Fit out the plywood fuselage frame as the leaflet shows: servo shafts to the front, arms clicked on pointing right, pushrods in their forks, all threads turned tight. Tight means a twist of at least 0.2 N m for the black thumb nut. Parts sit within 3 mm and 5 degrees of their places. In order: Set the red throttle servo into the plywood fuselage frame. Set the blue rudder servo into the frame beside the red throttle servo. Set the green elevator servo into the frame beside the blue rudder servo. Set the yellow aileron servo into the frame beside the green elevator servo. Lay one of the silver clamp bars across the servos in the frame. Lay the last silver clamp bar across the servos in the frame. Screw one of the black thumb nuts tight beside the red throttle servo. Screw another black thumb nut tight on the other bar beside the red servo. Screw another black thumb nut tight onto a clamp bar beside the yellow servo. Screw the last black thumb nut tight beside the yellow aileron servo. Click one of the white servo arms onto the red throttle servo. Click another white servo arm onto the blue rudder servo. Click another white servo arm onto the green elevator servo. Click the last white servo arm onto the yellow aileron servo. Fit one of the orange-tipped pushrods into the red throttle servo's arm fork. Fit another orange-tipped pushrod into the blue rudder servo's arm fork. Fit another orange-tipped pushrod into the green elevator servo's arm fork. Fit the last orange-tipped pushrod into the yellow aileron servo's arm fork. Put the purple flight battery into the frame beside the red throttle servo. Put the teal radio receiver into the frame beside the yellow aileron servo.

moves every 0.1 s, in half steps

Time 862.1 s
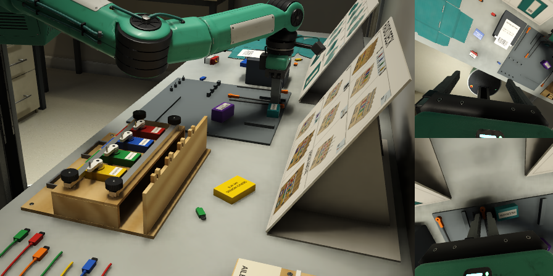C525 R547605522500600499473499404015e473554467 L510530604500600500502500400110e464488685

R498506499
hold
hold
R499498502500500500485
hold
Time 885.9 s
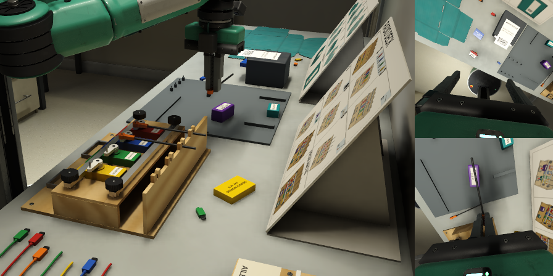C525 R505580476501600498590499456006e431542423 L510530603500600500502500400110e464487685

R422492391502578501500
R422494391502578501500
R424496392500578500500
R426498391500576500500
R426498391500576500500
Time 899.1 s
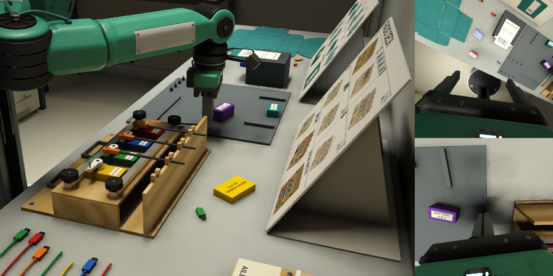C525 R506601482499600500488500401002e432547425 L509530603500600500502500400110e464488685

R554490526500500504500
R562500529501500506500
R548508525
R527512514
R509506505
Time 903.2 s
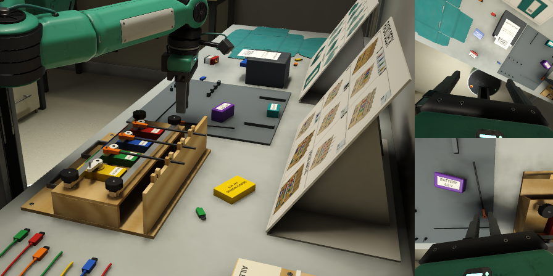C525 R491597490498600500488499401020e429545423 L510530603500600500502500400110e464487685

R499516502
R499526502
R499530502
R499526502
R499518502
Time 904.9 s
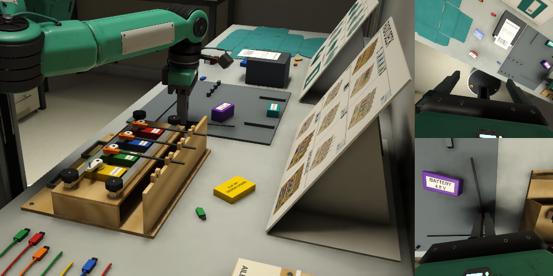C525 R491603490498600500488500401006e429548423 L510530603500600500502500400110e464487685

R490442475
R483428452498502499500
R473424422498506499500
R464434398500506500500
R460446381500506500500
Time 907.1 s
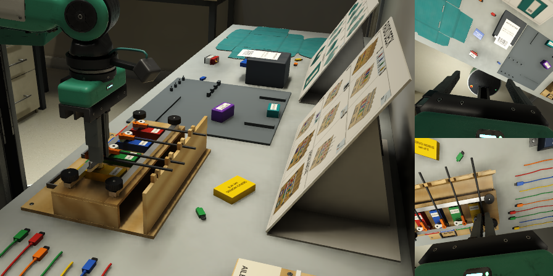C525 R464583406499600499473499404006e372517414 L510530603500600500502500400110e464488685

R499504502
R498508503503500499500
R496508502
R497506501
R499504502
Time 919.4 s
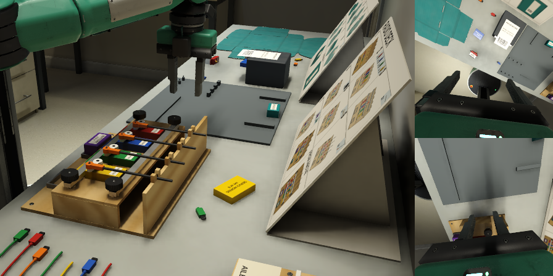C525 R496583480499600499597501476042e424539420 L510531603500600500502500400110e464487685

R607502566499498497500
R607504566501496498500
R605508565
R605514565
R604520567498498499500
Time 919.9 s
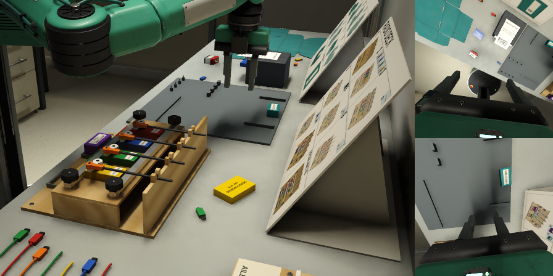C525 R525585498499600500598501478042e452545438 L510530603500600500502500400110e464488684

R601528565498496499500
R591534558499496497500
R573540545
R549538528
R523534512
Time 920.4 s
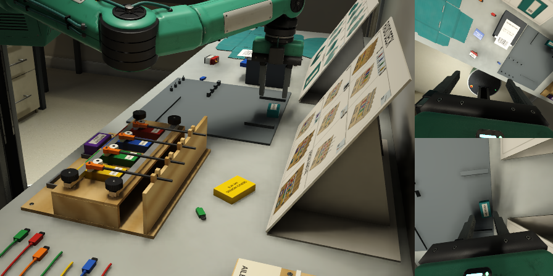C525 R544595510499600499598501480042e468548457 L510530604500600500501500400110e464488684

R508524503
hold
hold
hold
R500506500
R500514500
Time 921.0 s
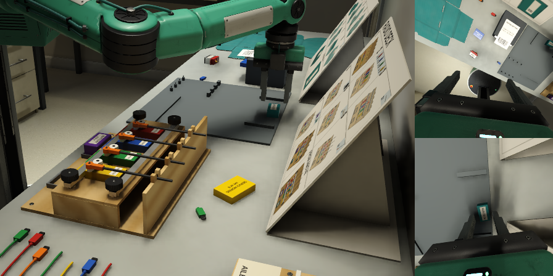C525 R545598510500600499598500480042e469550458 L510530604500600500502500400110e464488685

R498516499
R498514499
R497512501
R497512501
R499508502
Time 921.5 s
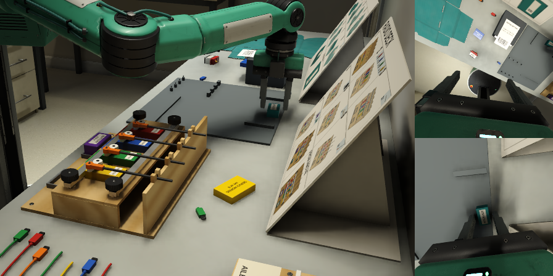C525 R545602510500600499598500480042e468551458 L510530604500600500502500400110e464488684

R500504500
hold
R497500501
R497498501500500500460
R497498501500500500460
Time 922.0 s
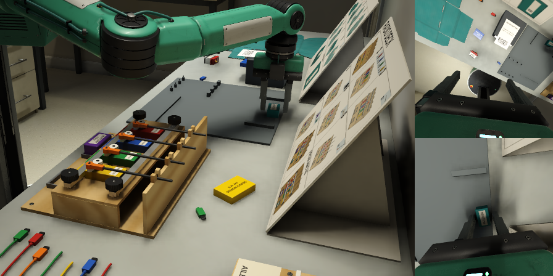C525 R545603510500600499598500480032e468552458 L510530604500600500502500400110e464488684

R497498501500500500460
R497498501500500500490
R497498501500500500490
R499498502500500500490
hold
hold
R497498501
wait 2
R498482499
R493464496500504500500
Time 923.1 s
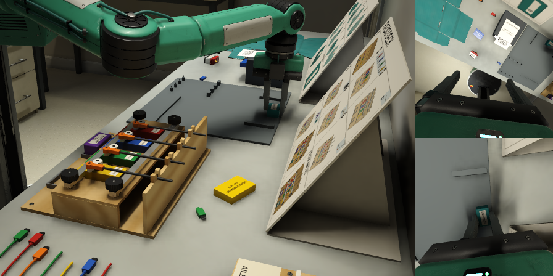C525 R545602510499600499598501480027e468551458 L510530604500600500502500400110e464488684

R481440486500516500500
R465426473500530500500
R442422453500550500500
R422428436500570500500
R409438423502582501500
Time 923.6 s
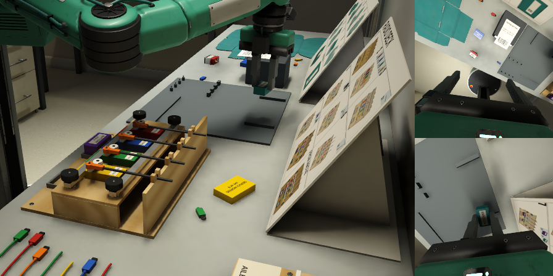C525 R534585500500600499585500447027e461546446 L510530604499600500501500400110e464488685

R401450417502588501500
R397464415502592501500
R394472416502594501500
R394480416501594503500
R393486415501596503500
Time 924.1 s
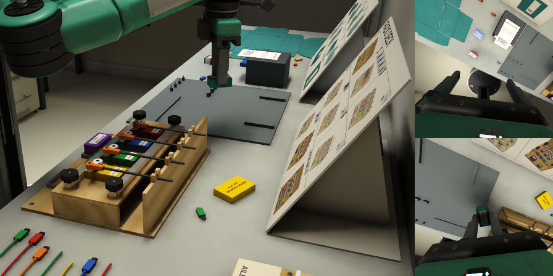C525 R508575478500600500519500402027e435542425 L510530603499600500502500400110e464488684

R393490415501596503500
R393496415501596503500
R393502415499596502500
R393506415500596500500
R394510416500594500500
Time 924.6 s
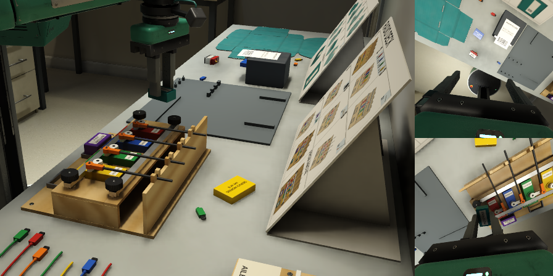C525 R480575456500600500437500422027e398530413 L510530603499600500501500400110e464488684

R394516416502594501500
R397526415501592503500
R401534417499590502500e386438521
R407546422499586502500e400446525
R417556430500578500500e419460525
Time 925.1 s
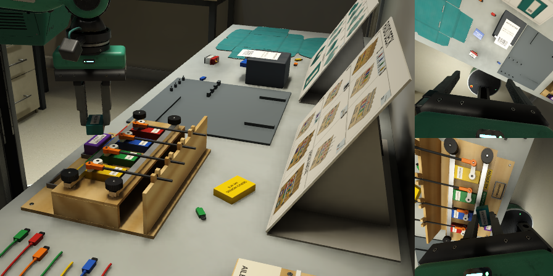C525 R454583434500600500400500494027e364512416 L510530603500600500502500400110e464488685

R433564445500560500500e455472519
R455564463498542499500e482484510
R476554483499522502500e500496500
R491536495
R497518501
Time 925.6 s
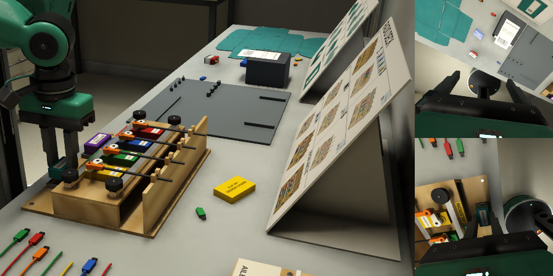C525 R443598424499600500404499528027e358508418 L510530603500600500502500400110e465488684

hold
hold
hold
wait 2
R501496503
hold
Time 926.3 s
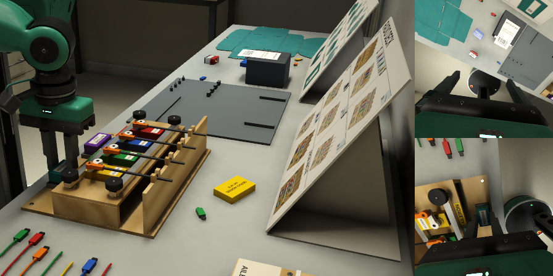C525 R443599425499600500404499528027e358508418 L510530603500600500502500400110e465488684

hold
hold
R499500502
R499504502
R498506503
R498506503
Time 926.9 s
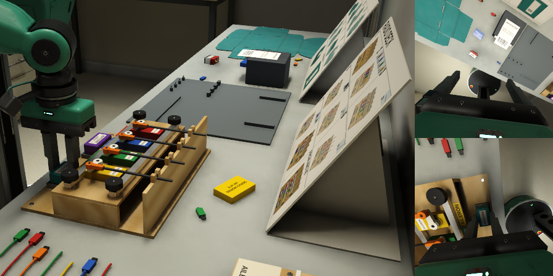C525 R444600425499600500404499527027e359508418 L510530603500600500502500400110e465488684

R497506501
R497508501
R499506502
R499506502
hold
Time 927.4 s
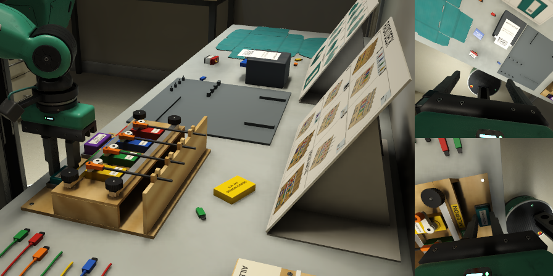C525 R444602425499600500404499527027e360509418 L510530603500600500502500400110e465488684

hold
hold
R497500501500500500510
R497500501500500500509
hold
hold
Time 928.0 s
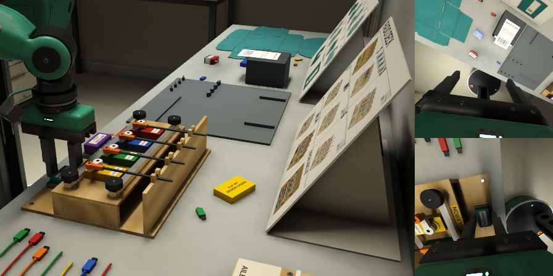C525 R443603425499600500404499527036e360509418 L510530603499600500502500400110e465488684

R498488503
R498474503
R499450502
R497422501
R491396504e466490514
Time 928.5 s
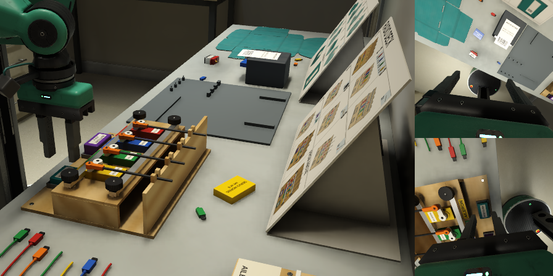C525 R443590425499600500404499528036e357507419 L510530603500600500502500400110e464488685

R481378507e458488519
R470382510e451488522
R459402513
R458432514500500500500
R462462512
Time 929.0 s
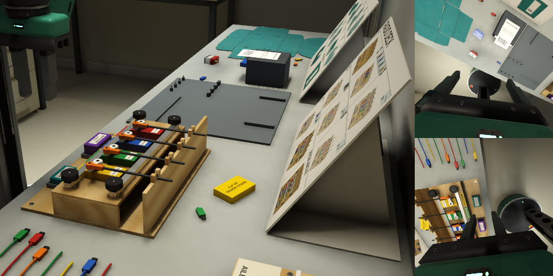C525 R435566427500600500404500528036e344503425 L509530603500600500502500400110e465488684

R473484509
hold
hold
R499498502
hold
hold
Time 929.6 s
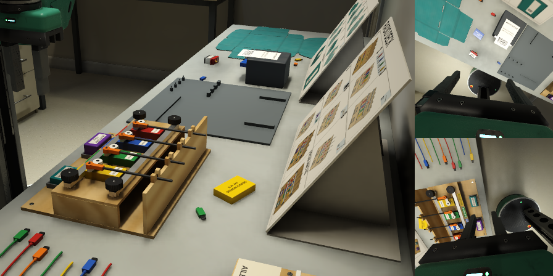C525 R433565428499600500404499528036e341502427 L510530603500600500502500400110e465488684

hold
R496498502
hold
hold
hold
hold
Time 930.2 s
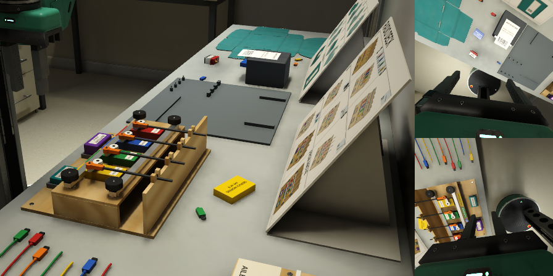C525 R433565428499600500404499528036e340502428 L510530603500600500502500400110e465488684

hold
hold
hold
hold
